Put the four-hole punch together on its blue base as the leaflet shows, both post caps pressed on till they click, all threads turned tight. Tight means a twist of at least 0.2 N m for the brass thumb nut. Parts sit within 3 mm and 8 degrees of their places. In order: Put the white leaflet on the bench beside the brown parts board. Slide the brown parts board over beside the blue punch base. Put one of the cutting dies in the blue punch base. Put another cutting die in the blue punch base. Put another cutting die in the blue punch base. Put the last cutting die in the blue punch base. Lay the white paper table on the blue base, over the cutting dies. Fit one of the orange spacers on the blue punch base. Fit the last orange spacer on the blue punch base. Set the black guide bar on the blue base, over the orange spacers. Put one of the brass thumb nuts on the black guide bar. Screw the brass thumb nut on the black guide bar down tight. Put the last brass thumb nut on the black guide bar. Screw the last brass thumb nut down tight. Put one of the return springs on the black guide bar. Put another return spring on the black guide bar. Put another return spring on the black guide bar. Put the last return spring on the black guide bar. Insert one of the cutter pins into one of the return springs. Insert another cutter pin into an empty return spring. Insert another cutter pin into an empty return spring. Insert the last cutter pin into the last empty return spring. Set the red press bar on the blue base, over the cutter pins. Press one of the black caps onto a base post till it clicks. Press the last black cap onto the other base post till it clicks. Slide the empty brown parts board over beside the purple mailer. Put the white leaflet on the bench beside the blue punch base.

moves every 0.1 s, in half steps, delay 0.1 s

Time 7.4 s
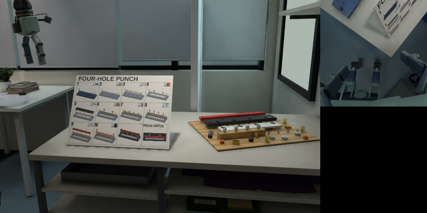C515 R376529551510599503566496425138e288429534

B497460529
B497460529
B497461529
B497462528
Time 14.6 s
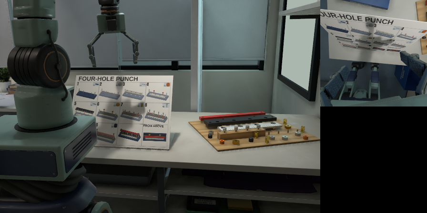C515 R459529527502599510598496521138e432429441

B504483512
B504486510
B503489509
B502492507
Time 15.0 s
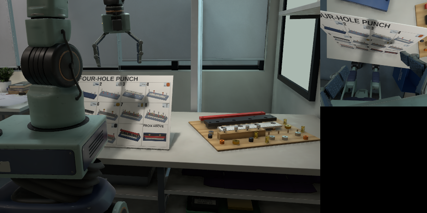C515 R462529529502599510597496524138e439429442

B501495504
hold
hold
hold
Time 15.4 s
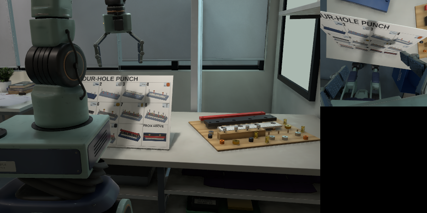C515 R463529529501599510597496525138e441429443

hold
R500484500500500500460
R500464500500500500460
R500448500500500500460
